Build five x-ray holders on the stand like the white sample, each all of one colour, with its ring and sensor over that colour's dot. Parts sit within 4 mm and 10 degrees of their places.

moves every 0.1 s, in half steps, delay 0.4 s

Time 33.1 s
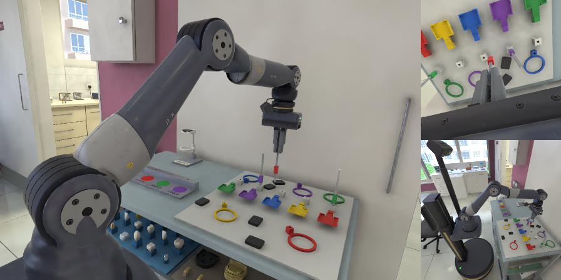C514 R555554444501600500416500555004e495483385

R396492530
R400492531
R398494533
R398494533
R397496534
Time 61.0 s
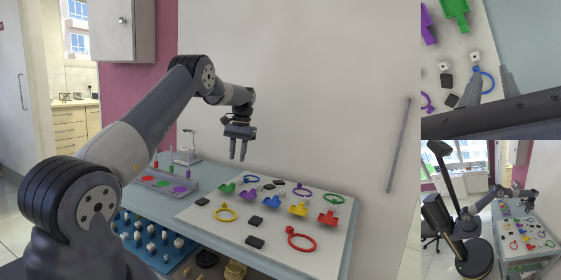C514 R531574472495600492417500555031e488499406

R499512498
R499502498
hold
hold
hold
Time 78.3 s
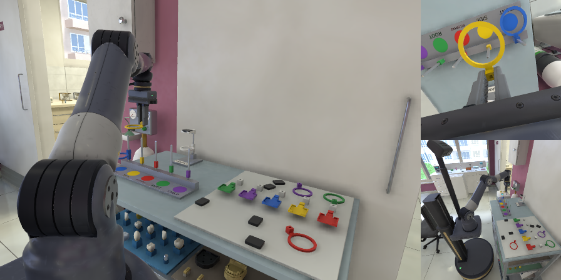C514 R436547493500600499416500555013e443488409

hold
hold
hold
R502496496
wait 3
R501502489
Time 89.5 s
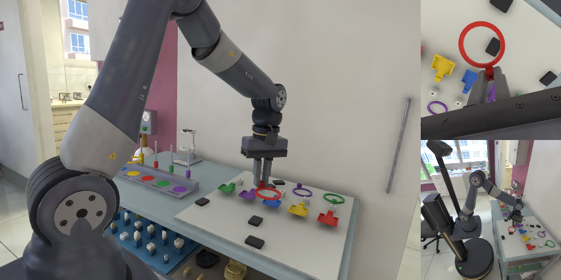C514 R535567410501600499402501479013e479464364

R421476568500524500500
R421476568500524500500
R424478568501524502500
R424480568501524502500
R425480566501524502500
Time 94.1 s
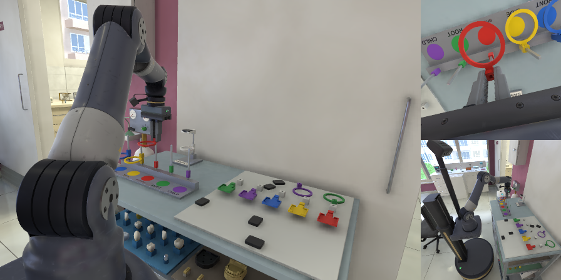C514 R452559479500600499416500555013e450476398

R502542496
R502554496
R500560497
R502556499
R500542497
R500526497
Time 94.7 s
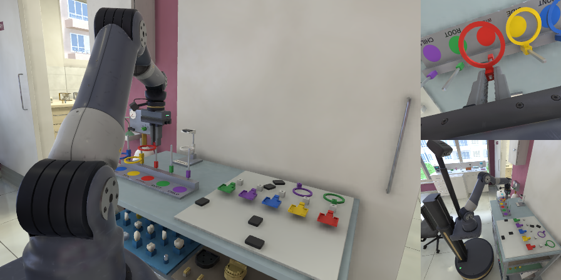C514 R452566479500600499416500555013e450479400

R500510497
hold
hold
R502502496500500500518
hold
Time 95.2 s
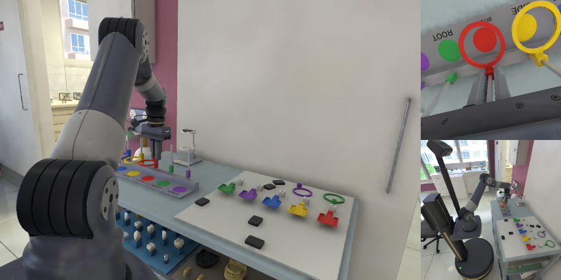C514 R452578479500600499416500555013e450481403

hold
hold
hold
hold
hold
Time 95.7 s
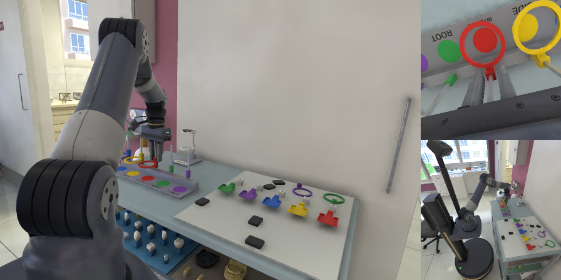C514 R452578479500600499416500555028e450481403

hold
R502484499
R503472500
R515466505
R533468514500506500500
R562472523498524501500
R592478529497542503500
R612488525495554504500
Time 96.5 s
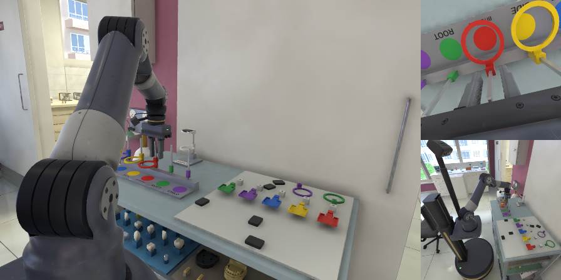C514 R453574479500600499416500555031e451481402

R621492517497560505500
R623494507497564505500
R622496500497566505500
R625498492500570506500
R623500483500572506500
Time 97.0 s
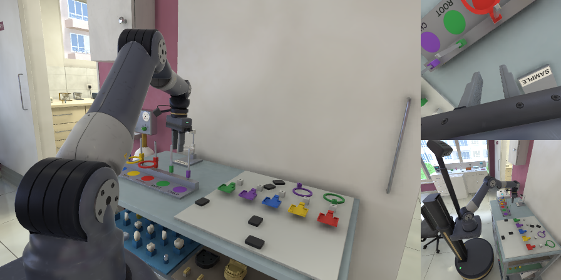C514 R475569486497600497439500580031e460486406

R619500476500570506500
R618502471501572507500
R617502464504572507500
R612502461504570507500
R614502457502572506500
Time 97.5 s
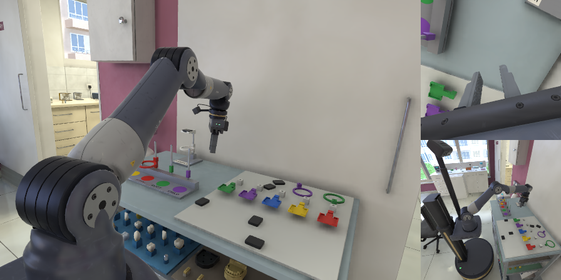C514 R512569483489599501507500600031e482496408

R611504454504572505500
R608504451505570503500
R607506444507572505500
R606506442507572502500
R605506438507570502500
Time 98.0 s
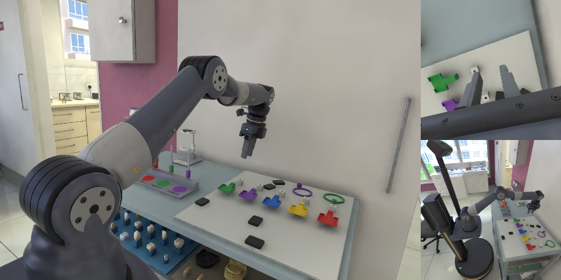C514 R543570473487598513569500572031e498500400

R608506432507570502500
R606510429507568499500
R603510426506568498500
R599512425506562498500
R593518427506554498500
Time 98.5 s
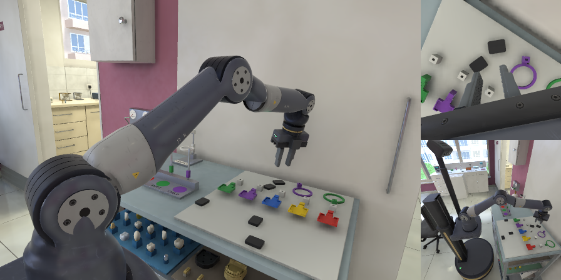C514 R573572456496597525599501513031e510501389

R580522433503540497500
R559528449502522499500
R536532466502508499500
R515530484
R502522493
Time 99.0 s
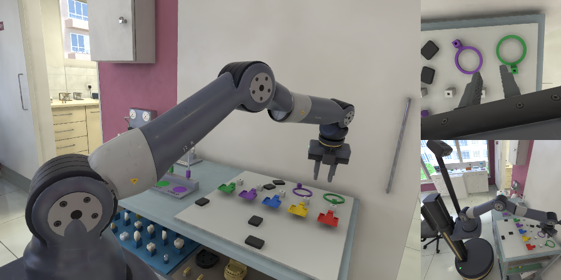C514 R597576438511595528593501463031e518503381

R497512500
hold
hold
hold
hold
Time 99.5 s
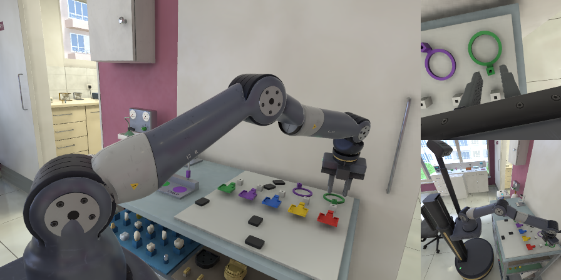C514 R604584432513595528590500457031e523509378

hold
R497498500
hold
R497498500
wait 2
R497512500
R496528498
R496534498
R499530498
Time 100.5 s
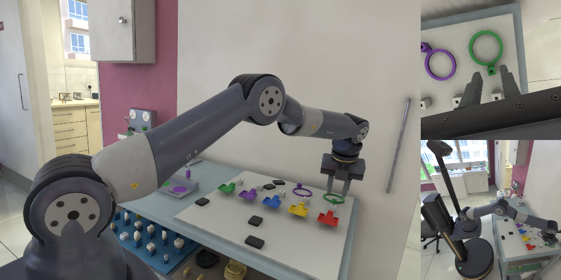C514 R604584432513595528590500457031e523509378

R499518498
hold
hold
hold
R499498498499500498469
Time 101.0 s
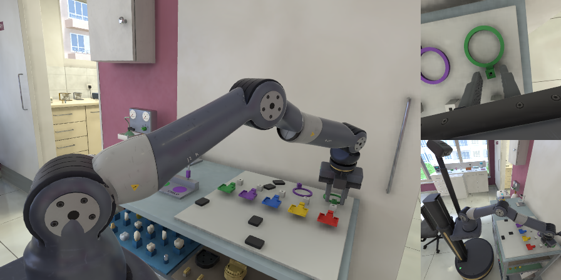C514 R603592432513595528590500457031e523511379

hold
hold
hold
hold
hold
R499494498
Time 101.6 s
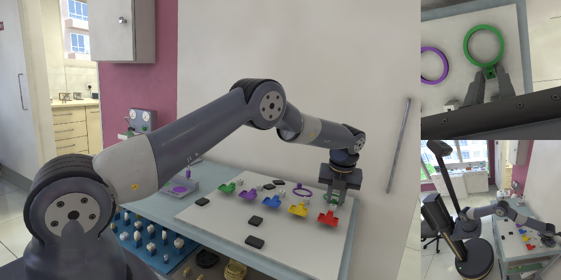C514 R603592432514595528590499457014e523511379

R499484498
R497470500
R489456502500498500500
R473448505500492500500
R441444514500470500500
R413448522501446502500
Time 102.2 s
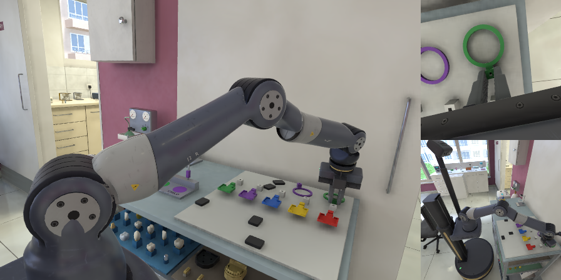C514 R603589432514595528590499457013e523509378

R396450527501430502500
R390458526498426501500
R393462527498426501500
R393464527501424502500
R398466525501424502500
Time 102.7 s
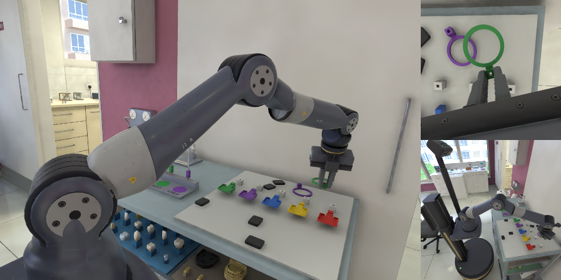C514 R592577435508595530598499478013e516498378

R398468525500424503500
R399470524498424501500
R403472523500426500500
R402472524500426503500
R403472523500426503500
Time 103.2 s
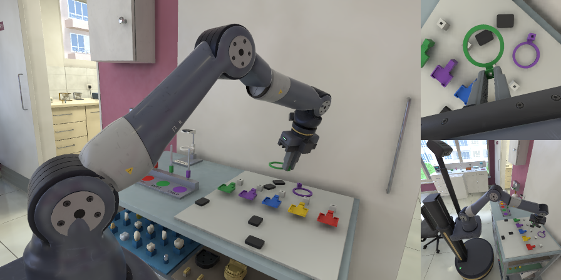C514 R561566444484595527585499553013e503486381

R403474523500426500500
R402474521500428500500
R401472523498426501500
R399472524498426501500
R398474525501426502500
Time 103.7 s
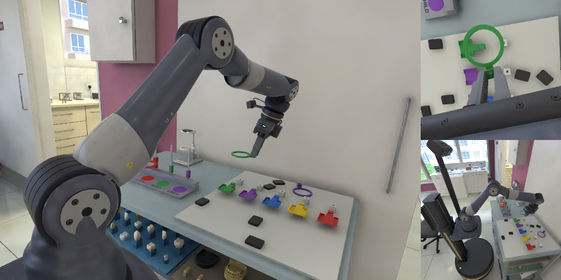C514 R537560450471595511536500593013e495483386

R396476524501426502500
R392476525500426500500
R389476528500428500500
R393482527498438501500
R405492522498450501500
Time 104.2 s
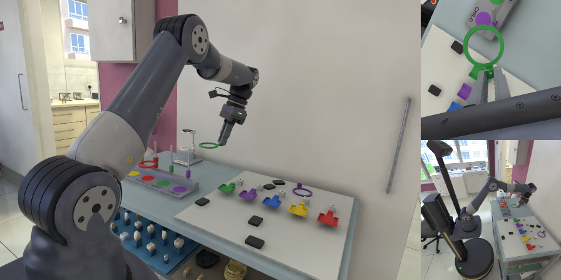C514 R509553458471595490467500594013e482481393

R427508516501472502500
R453520509501492502500
R476524503
R494522500
R502514496
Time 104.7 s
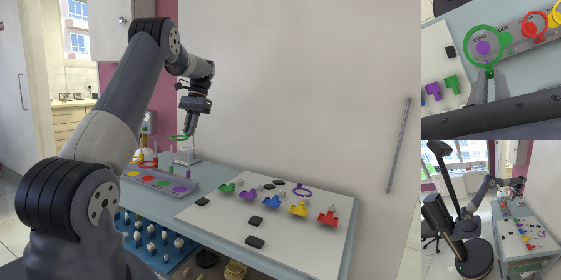C514 R481548465482595474418501558013e467481400

hold
hold
hold
hold
hold
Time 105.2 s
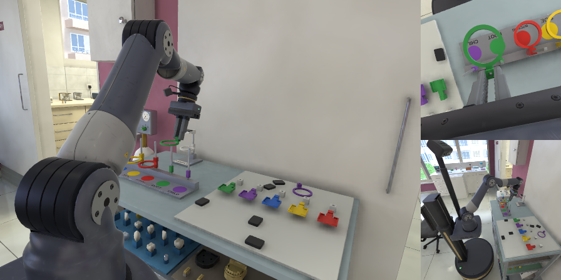C514 R474554467483595474416500555013e464482402

hold
R503498497
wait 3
R497500497
R493500498
R490498498
R489498499
R489500499
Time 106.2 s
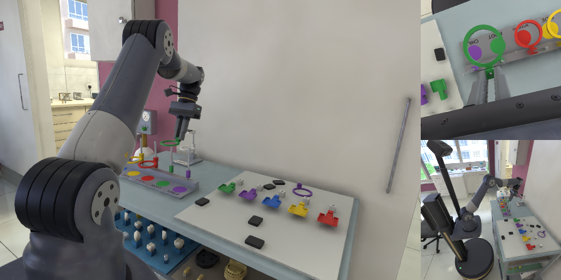C514 R474554467483595474416500555013e464482402

R487502501
R487502501
R487502498
R489502499
R490504498
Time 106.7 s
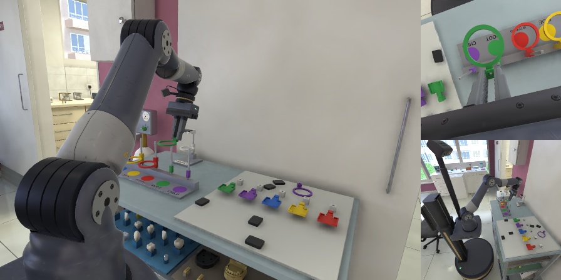C514 R472554467483595474416500555013e463482402

R493508498
R497510497
R500512497
R502510499
R502506499
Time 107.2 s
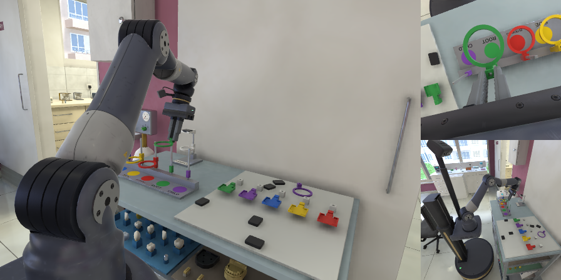C514 R468556468483595474416500555013e462482402

hold
hold
hold
R500510497
R500524497
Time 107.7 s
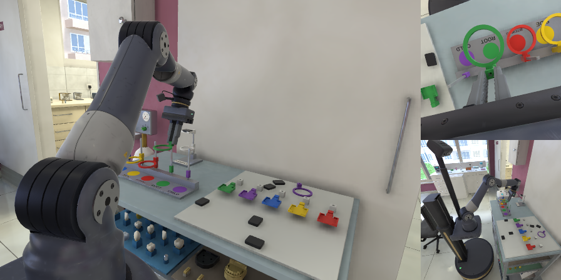C514 R468559468483595474416500555013e462482403

R500542497
R500554497
R500560497
R500558497
R500542497
R500526497
